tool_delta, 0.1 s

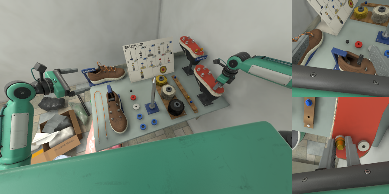R 453 572 456, 0 100 1, 74 -1 67, 18. L -316 411 376, 60 44 67, 61 29 -74, 110. Base. Camera 764, 0 83 55, 100 0 0

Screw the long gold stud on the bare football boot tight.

R500500499500500500510 L500500500500500500500 B500500500
